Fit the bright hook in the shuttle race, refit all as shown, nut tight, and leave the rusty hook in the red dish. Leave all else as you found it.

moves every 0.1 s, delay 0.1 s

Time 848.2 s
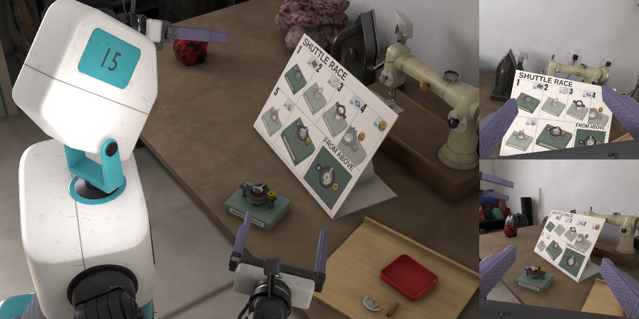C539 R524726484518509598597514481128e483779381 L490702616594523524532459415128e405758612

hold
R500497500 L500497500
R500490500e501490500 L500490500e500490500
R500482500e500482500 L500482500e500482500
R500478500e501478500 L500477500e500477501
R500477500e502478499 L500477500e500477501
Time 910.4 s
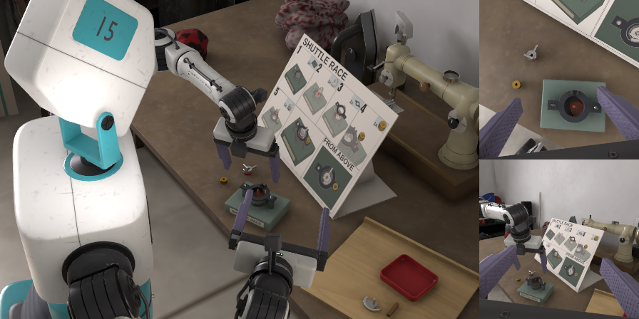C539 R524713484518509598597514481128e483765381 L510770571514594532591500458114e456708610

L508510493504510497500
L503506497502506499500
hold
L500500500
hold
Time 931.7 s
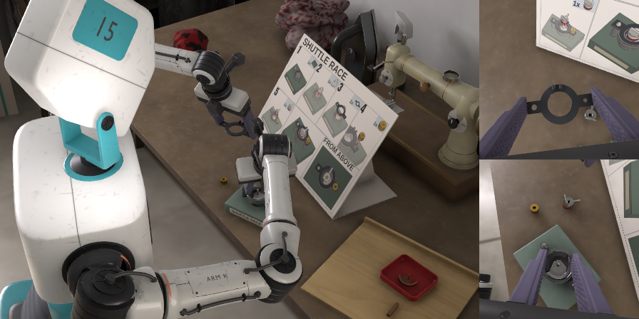C539 R512778568490586551598500521037e517732460 L501770615524591535583500444096e415711620

R502474480499503500500 L509500465
R504479468498504500500 L511499459e534494497
R505489458498505500500 L512499455499500501500e540493495
R506496453498505500500 L513500454e543495492
R505501452497504501500 L512502454e543497489
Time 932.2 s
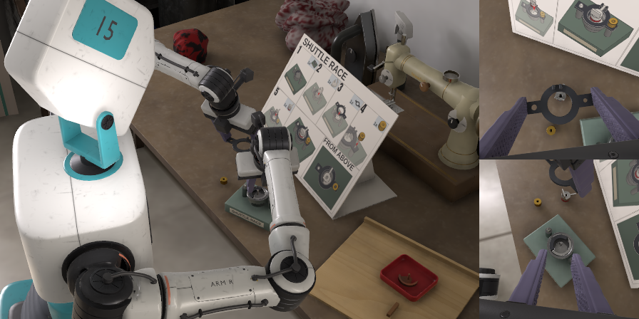C539 R514767555493587549599499515037e523727449 L506770596524591535583500444096e432709619

R505503452497504501500 L512502455e544497485
R505504452497504500500 L512504457
R505505453497504500500 L510507463
R505505454497505501500 L507510471
R504504459498504501500 L504511483
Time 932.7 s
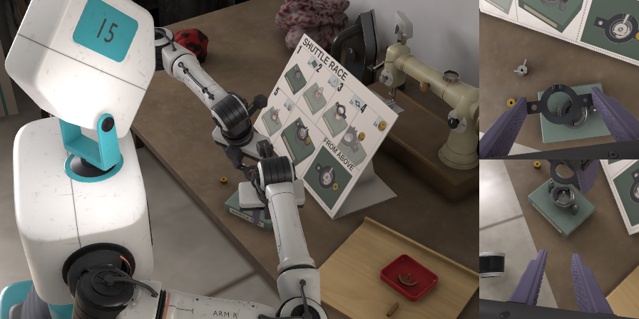C539 R517768528498589546600499506037e526729425 L513772572523591535583500444096e455708611

R503503467498503501500 L502511493
R502503477498502500500 L501507498
R501502485498501500500 L500502500
R500501492
hold
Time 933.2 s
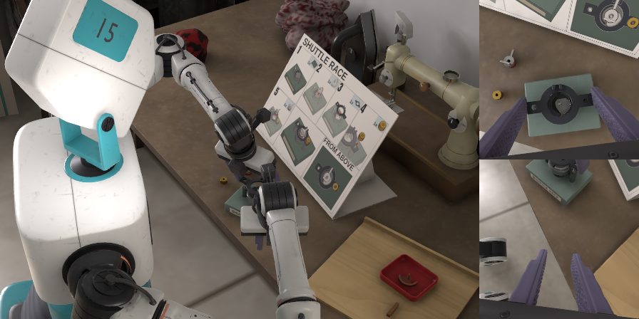C539 R519770512500590544600500500037e524730411 L514776567523591535583500444096e460710608

hold
hold
L500501500
L500503500501500499500
L500504500
L500503500
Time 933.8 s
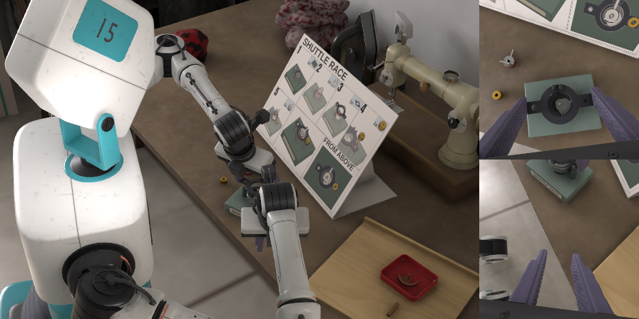C539 R519770512500590543600500501037e524730410 L514777568524590535583500444096e460710608

L500504500
L500504500
L500503500
hold
hold
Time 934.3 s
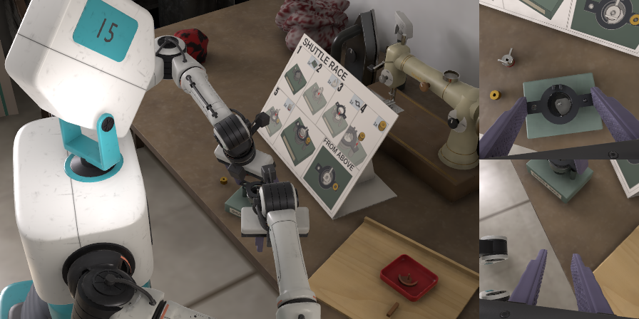C539 R519770512500590543600500501037e524730410 L514779568524590535583500444096e460711608

hold
L500502500
L500505500
L500506500
L500506500
hold
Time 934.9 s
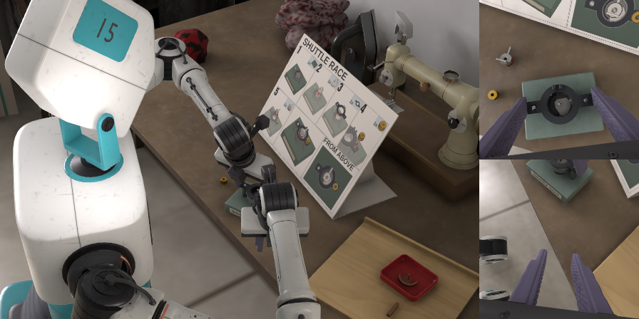C539 R519770512500590543600500501037e524730410 L514781568524590535583500444096e460712608

hold
L500501500500500500515
hold
hold
hold
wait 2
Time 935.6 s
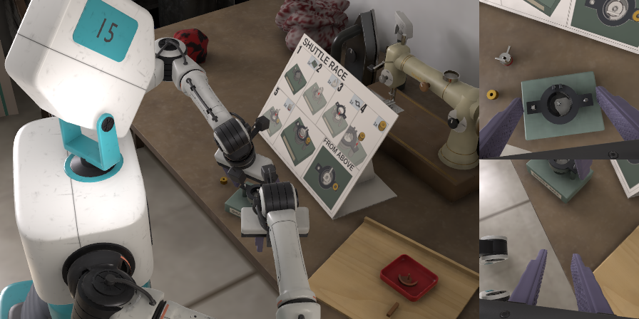C539 R519770512500590543600500501037e524730410 L514781568524590535583500444111e460713608

L500499500
L500494500
L500488500
L500486500
L500488500
L500493500
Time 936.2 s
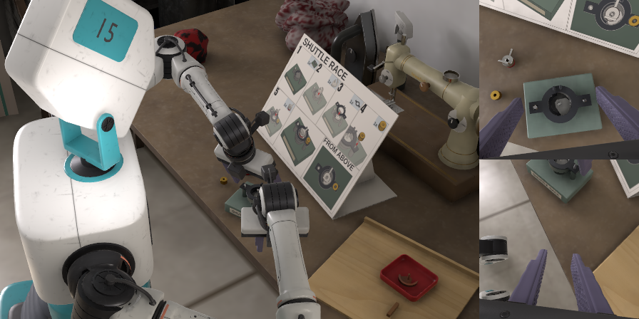C539 R519770512500590543600500501037e524730410 L514777568524590535583500444111e460711608

hold
hold
hold
L496495504498495502460
L492489508496490503460
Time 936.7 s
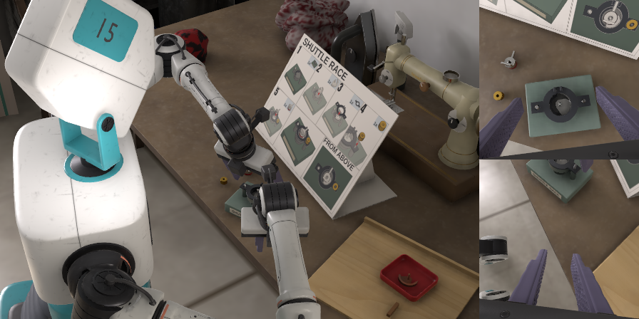C539 R519770512500590543600500501037e524730410 L514775568523591535583500445111e460710608

L487489514494487503460
L484493518493485503500
L482496520493483503460
L481498520493483503460
L481500520492484503464e473498511
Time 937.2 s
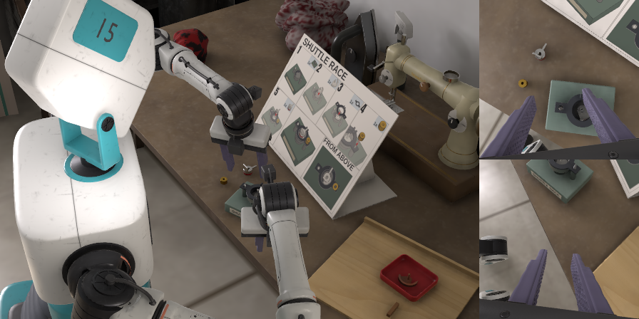C539 R519770512500590543600500501037e524730410 L505771576509596528595500470071e451709613

L482501520492484502500
L483504520493484501500
L483508519493484501500
L485512517492483500500
L487517514492483500500
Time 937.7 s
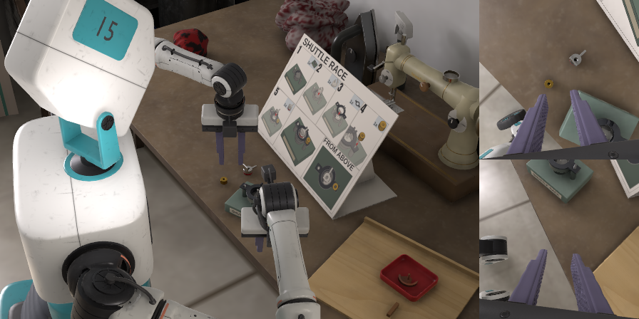C539 R519770512500590543600500501037e524730410 L496773587500599515600500501035e435710619

L490521511493484500500
R501500500 L493524506493485499500
L497521503494487498500
R500500500 L499516501495487499500
L500508500497474499500
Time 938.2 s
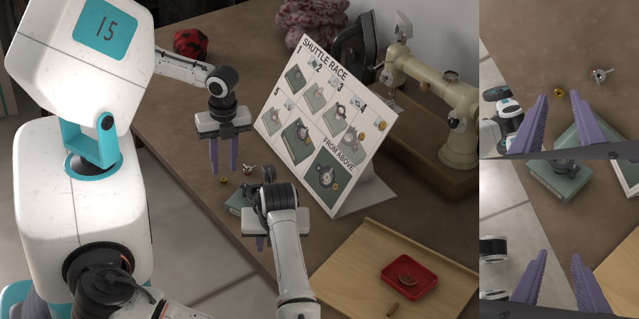C539 R519770512500590543600500501037e524730410 L492785591499600501595500530035e424713620

L500502500500459499500
L500500500501453500500
L500500499500455500500
L500500500500472500500
L500500500500490500500
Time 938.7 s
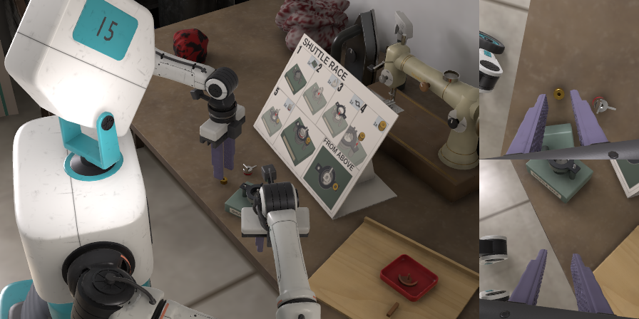C539 R519770512500590543600500501037e524730410 L492786591500600500551500586035e422714620

Le502497500
hold
hold
L500505500500501500495
L499511500
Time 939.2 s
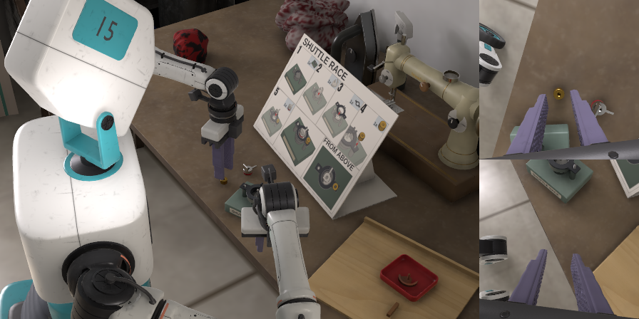C539 R519770512500590543600500501037e524730410 L492786591500600500547500588035e423714620

L499514500
L500513501
L500511500
L500509500
L500505500
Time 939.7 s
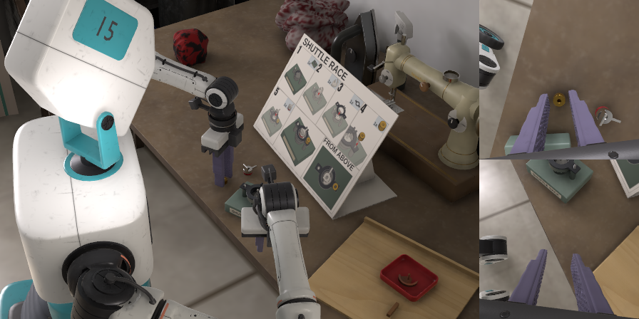C539 R519770512500590543600500501037e524730410 L492793591500600500548500588030e423715620

L500502500
hold
hold
L500500500500500500470
hold
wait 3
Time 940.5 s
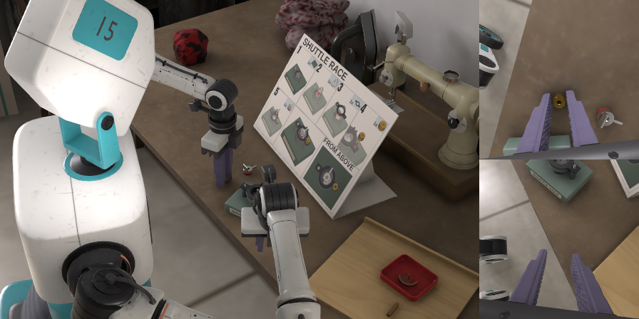C539 R519770512500590543600500501037e524730410 L492794591500600500548500588016e423716620

hold
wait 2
L500492500
L500483500499499500500
L501476500500495500500
L502472498500490500500
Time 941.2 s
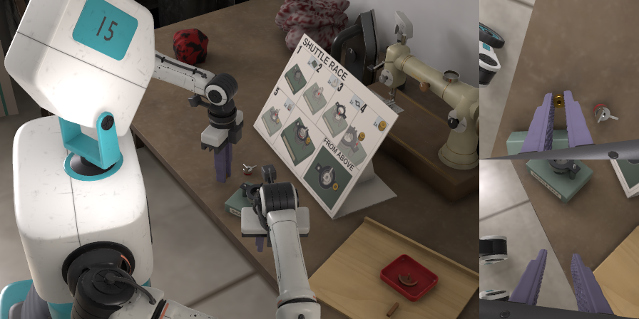C539 R519770512500590543600500501037e524730410 L492789591500600500546500589016e422715620

L504470495500486500500
L507472492500484501500
L511476488500484501500
Re500500499 L516479484500483500500e522492497
L518484481500483500500
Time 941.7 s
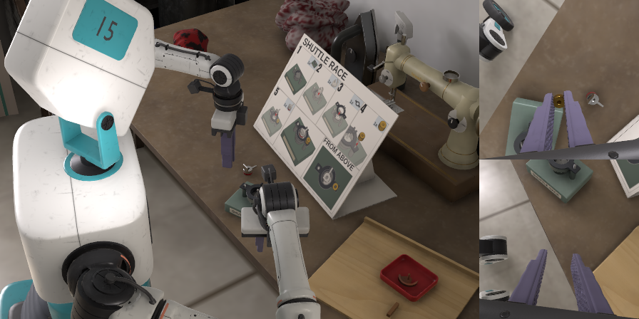C539 R519770512500590543600500500037e524730410 L496774587500600500520500598016e427712620

L519489480500483500500
L521493479499483500500
L521496478499483499500
L521498477500483499500
L521499477500483500500
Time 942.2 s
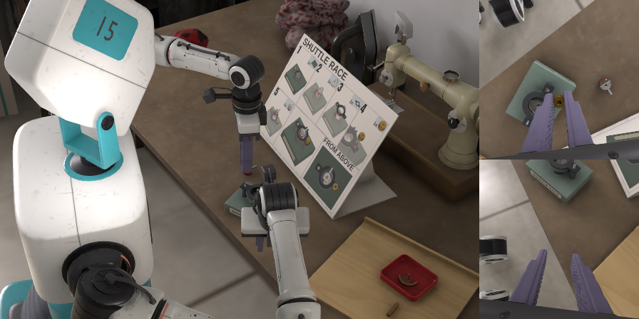C539 R519770512500590543600500500037e524730410 L507769575500600500487500599016e442710617

L522501478500483500500
L521503478500483499500
L520506479500483499500e522498488
Re499504500 L519508481500485500500
L512510488499489500500
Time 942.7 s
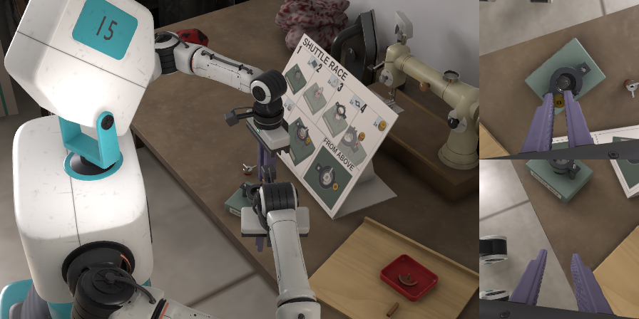C539 R519770512500590543600500500037e524729410 L519771563500600500455500589016e458709610

L505512495499490499500
L501507499500475499500
L500502500500458500500
L500500499500451500500e501498499
L500500500500452500500
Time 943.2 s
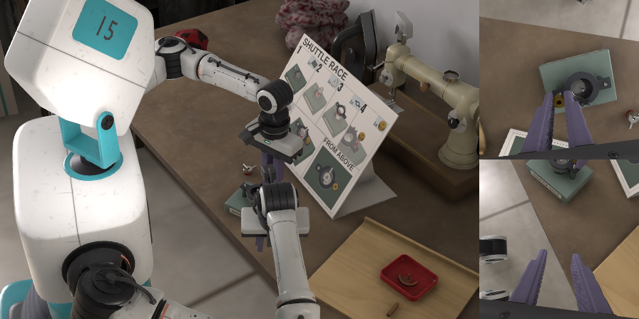C539 R519770512500590543600500501037e523730410 L521775561500600500417500556016e462711607

L500500500500470500500
L500500500500490500500
hold
hold
L499501500500500500500
L499503500
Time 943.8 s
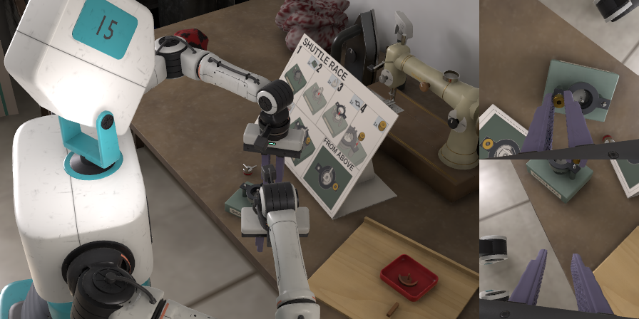C539 R519770512500590543600500501037e523730410 L521775561500600500403500523016e462711607

L500504500
L500503500
L500504500
L500504500
L500503500
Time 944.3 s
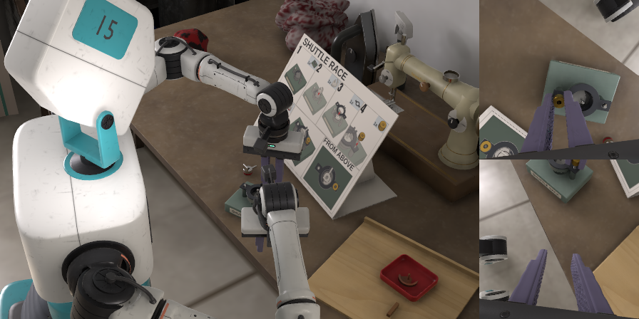C539 R519770512500590543600500501037e523730410 L521776561500600500403500523016e462711607

hold
hold
hold
L500501500
L500503500
hold
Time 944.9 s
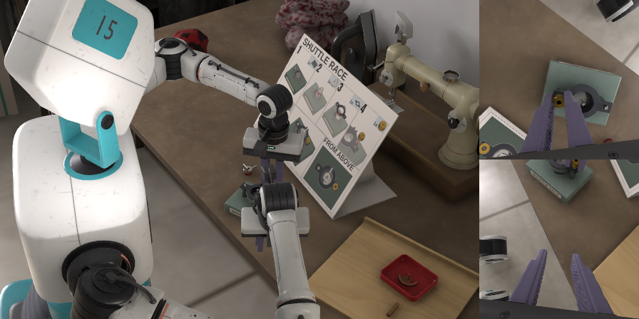C539 R519770512500590543600500501037e523730410 L521778561500600500403500523016e462712607

L500501500
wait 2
L500501501500507500500
L500501500500517500500
L500501500500531500500
L500501500500544500500e501498500
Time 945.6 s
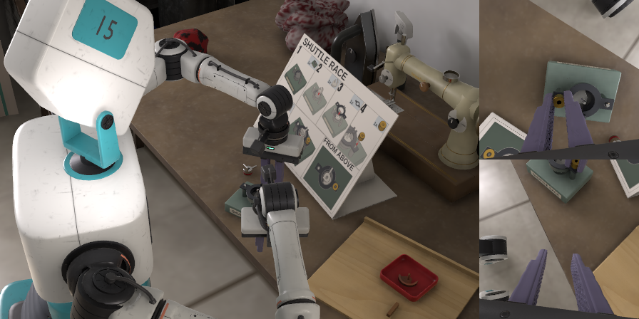C539 R519770512500590543600500501037e523730410 L521778561500600500406500534016e462712607

L500501500500550500500
L500501500500551500500
L500501500500551500500
L500501500500551500500e501498500
L500501500500552500500
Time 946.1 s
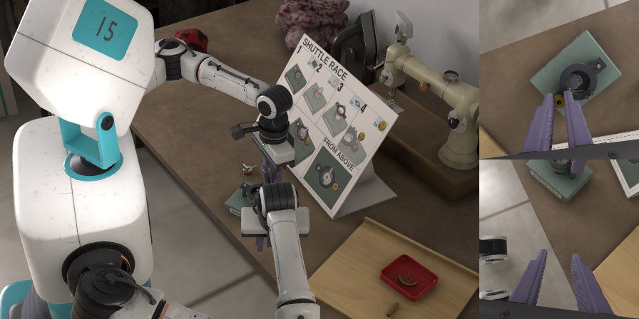C539 R519770512500590543600500500037e523731410 L521778561500600500470500595016e461712607

L500501500500552500500
L500501500500551500500
L500501500500551500500
L500501500500551500500e501497500
L500501500500551500500
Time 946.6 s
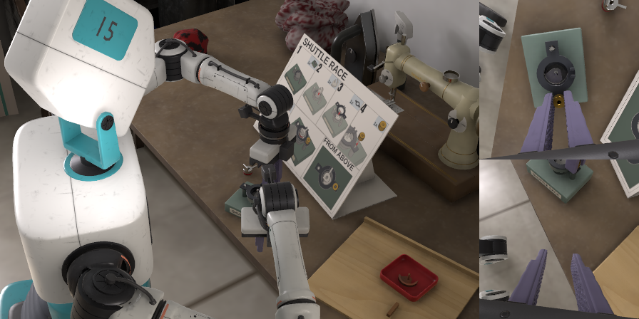C539 R519770512500590543600500501037e523731410 L521778561500600500563500578016e462713607

L500501500500551500500
L500501500500551500500
L500501500500551500500
L500501500500551500500e500497501
L500501500500551500500
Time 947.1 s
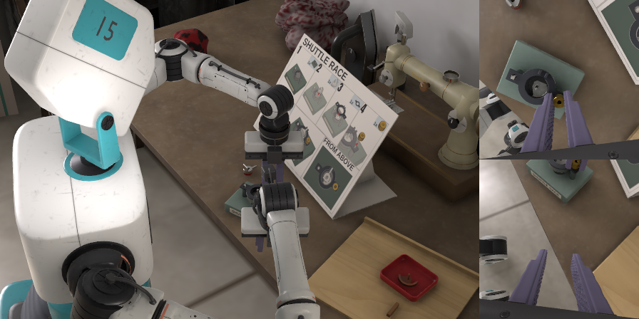C539 R519770512500590543600500501037e523731410 L521778561500600500600500491016e462713607

L500501500500551500500
L500501500500551500500
L500500500500551500500
L500500500500551500500e499499501
L500500500500551500500
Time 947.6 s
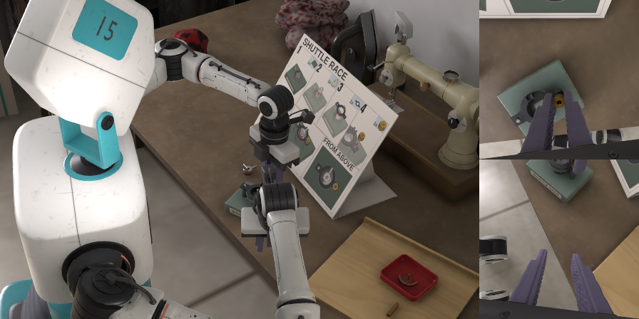C539 R519770512500590543600500501037e523731410 L521778561500600500549500413016e462712607

L500500500500551500500
L500500500500547500500
L500500500500529500500e499498501
L500500500500510500500
hold
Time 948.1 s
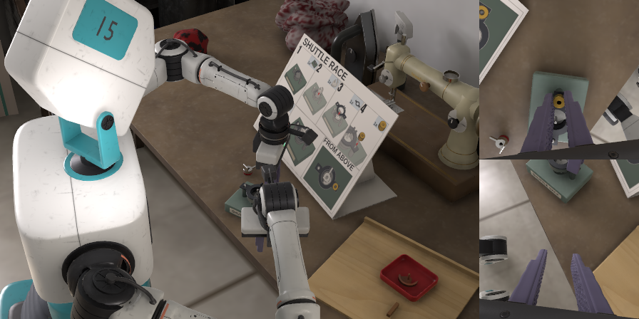C539 R519770512500590543600500501037e523730410 L521778561500600500468500405016e462712607

hold
L500500500500500500511
hold
hold
hold
hold
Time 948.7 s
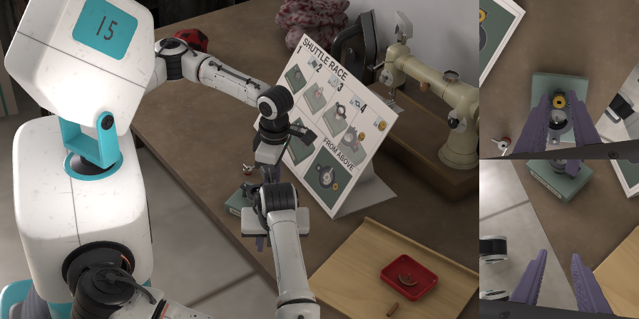C539 R519770512500590543600500501037e523730410 L521778561500600500466500406027e462712607

hold
L500500500500496500500
L499500501500489500500
L499499501500476500500
L500499500500460500500
L500500500500450500500e500498501
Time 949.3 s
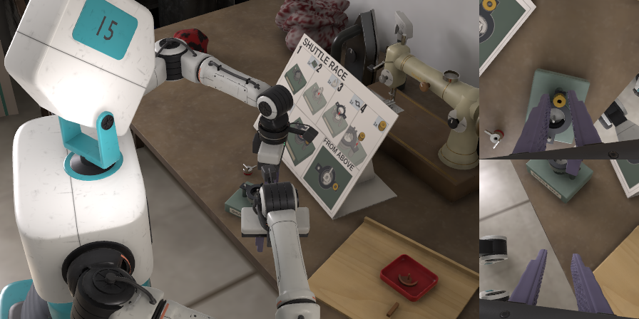C539 R519770512500590543600500501037e523730410 L521778561500600500485500401027e462712607

L500501500500446500500
L500500500500446500500
L500500500500446500500
L500500500500446500500e501498500
L500500500500446500500
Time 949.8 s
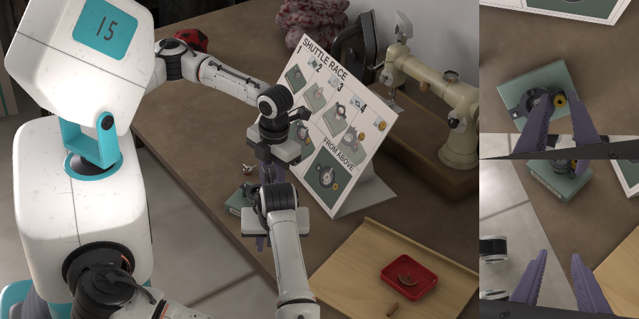C539 R519770512500590543600500500037e523730410 L521778561500600500576500435027e462712607

L500500500500447500500
L500500500500447500500
L500500500500446500500e501498500
L500500500500446500500
L500500500500446500500
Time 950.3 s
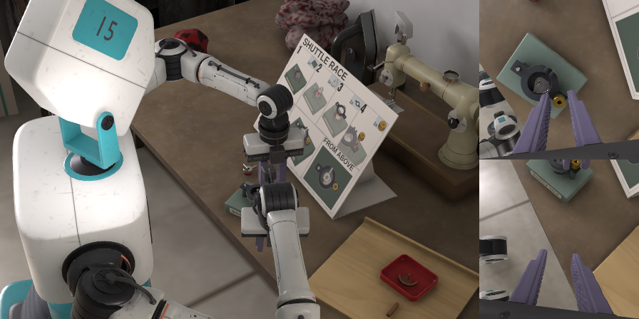C539 R519770512500590543600500501037e523731410 L521778561500600500595500531027e461712607

L500500500500446500500
L500500500500446500500e501498500
L500500499500447500500
L500500500500447500500
L500500500500446500500
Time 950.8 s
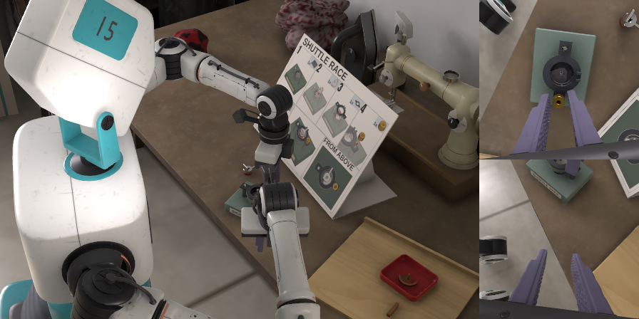C539 R519770512500590543600500501037e523731410 L521778561500600500522500598027e462712607

L500500500499446500500e501498500
L500500500499446500500
L500500501500446500500
L500500500500446500500
L500500500500446500500e500498501
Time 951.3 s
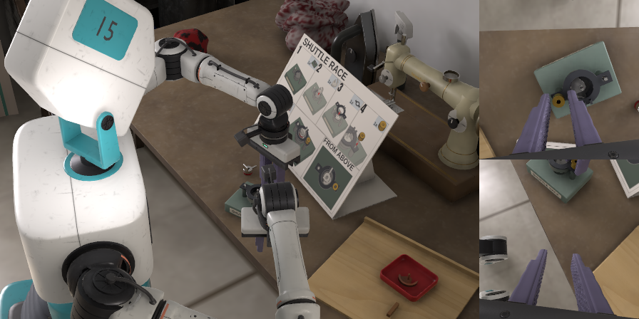C539 R519770512500590543600500501037e523731410 L521778561500600500427500569027e461712607

L500500500500447500500
L500500500500447500500
L500500500500446500500
L500500500500458500500e500498501
L500500500500480500500
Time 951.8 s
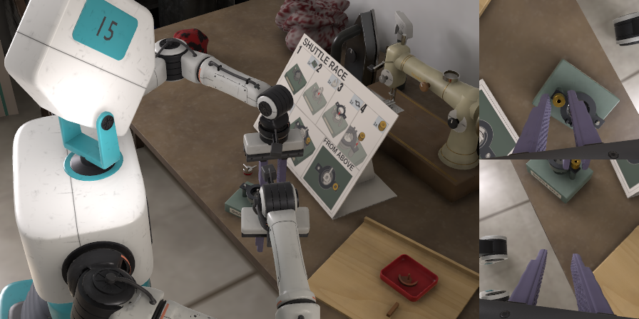C539 R519770512500590543600500501037e523731410 L521778561500600500404500473027e462712607

hold
hold
L500500499500501500473
hold
L500500500
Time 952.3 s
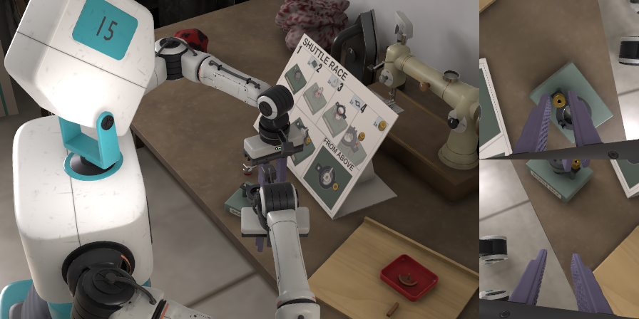C539 R519770512500590543600500501037e523730410 L521778561500600500410500457027e462712607

hold
hold
hold
L500500500500501500500
L500500500499507500500
L500500500499517500500
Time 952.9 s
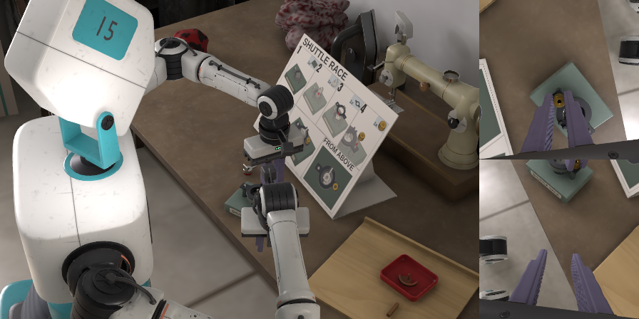C539 R519770512500590543600500501037e523730410 L521778561500600500409500458016e462712607

L500500500500532500500
L500500500500546500500
L500500500500553500500e499499501
L500500500500554500500
L500500500500554500500
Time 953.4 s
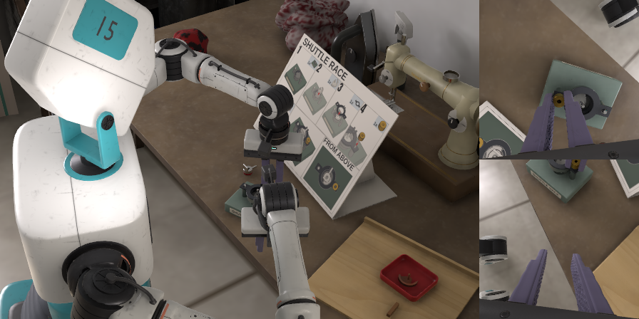C539 R519770512500590543600500501037e523730410 L521778561500600500403500524016e462712607

L500500500500554500500e499500501
L499500500500554500500
L499500500500553500500
L499500500500553500500e501498500
L499500500500554500500
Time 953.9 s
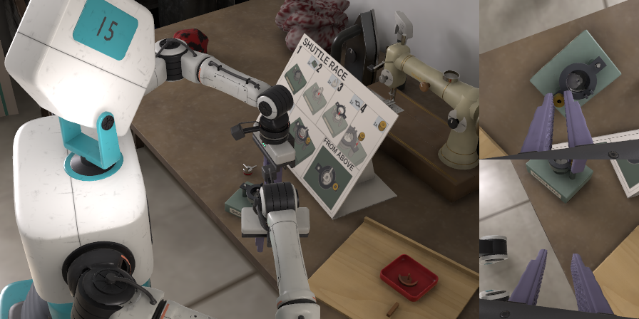C539 R519770512500590543600500500037e523731410 L521778561500600500470500595016e462712607

L499500500500554501500
L499500500500554501500
L499500500500554500500e501498500
L499500500500554500500
L499500501500554500500
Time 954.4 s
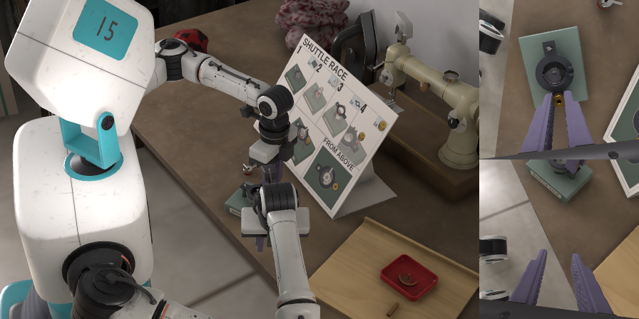C539 R519770512500590543600500501037e523731410 L521778561500600500567500574016e462712607

L499500501500554500500
L500500501500554500500e501498500
L500500501500553500500
L500500501501553500500
L500500501501554500500
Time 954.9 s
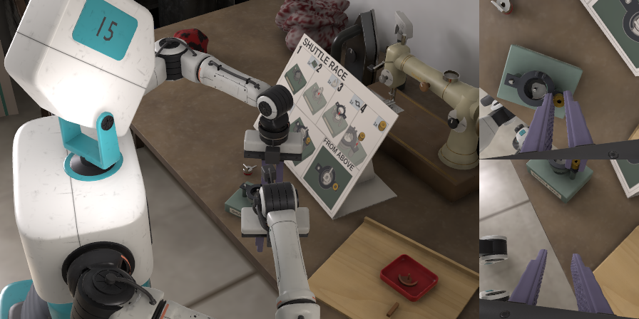C539 R519770512500590543600500501037e523731410 L521778561500600500598500481016e462712607

L500500501500554500500e501498500
L500500501500554500500
L500500501500554500500
L500500500500554500500
L500500500500553500500e501498500
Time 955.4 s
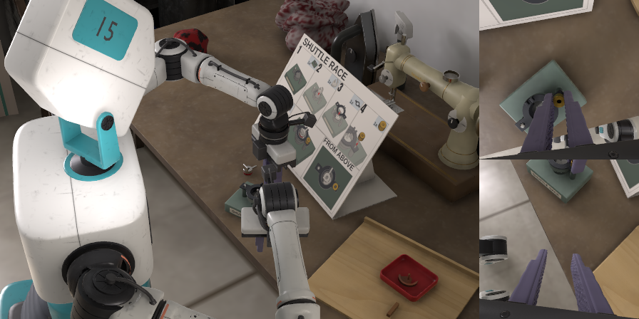C539 R519770512500590543600500501037e523731410 L521778561500600500534500406016e462712607

L500500500500550500500
L500500500500531500500
L500500500500510500500
hold
hold
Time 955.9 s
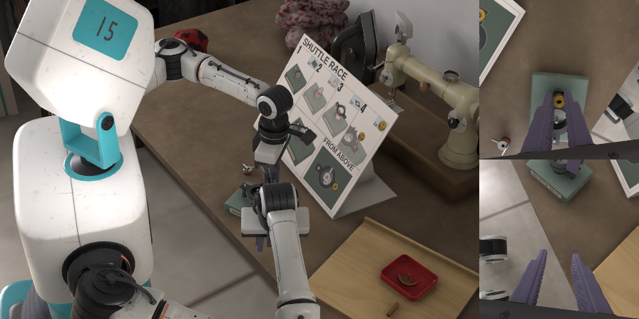C539 R519770512500590543600500501037e523731410 L521778561500600500467500406016e462712607

L500500500500500500511
hold
hold
hold
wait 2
L500500500500496500500
